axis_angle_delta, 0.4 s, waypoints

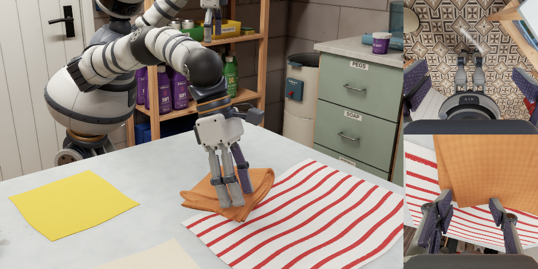R 488 -650 41, 31 -22 -92, 32 94 -11, 59. L 344 -8 196, 0 0 -100, 0 -100 0, 120. Camera 543 -1384 451, -15 91 -38, 99 16 -1

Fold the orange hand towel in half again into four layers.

right position: 0.0 0.0 -0.2; rotation: 0.24 0.65 0.72 0.7; gripper: 5.3
